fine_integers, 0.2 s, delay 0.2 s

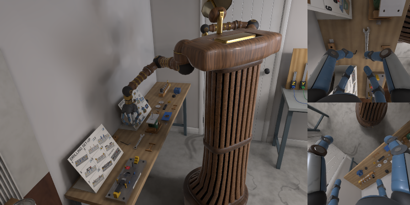R 498 -231 531, 0 0 -100, 71 71 -1, 195, tips 0 -110 179, 109 0 179, 0 109 179, -109 0 179. L 373 601 197, 0 2 -100, 0 -100 -2, 54, tips 0 37 179, 37 0 179, 1 -37 179, -37 0 178. Base. Camera -1193 1048 1195, 82 -35 -46, -43 -90 -8
49782,-23112,53094,-12018,-29009,89,19540,0,-10960,17892,10940,2,17898,0,10940,17898,-10940,2,17898,37310,60142,19698,-31174,-18,64,5415,0,3699,17894,3680,-35,17863,56,-3676,17871,-3720,-3,17848,0,0,0

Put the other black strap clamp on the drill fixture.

49785,-23127,53094,-12022,-29022,84,19540,0,-10955,17894,10935,2,17900,1,10935,17900,-10935,2,17900,45023,53657,19967,-31255,-24,-14,5458,0,3694,17897,3692,-25,17858,48,-3705,17879,-3680,15,17841,5,-4,1
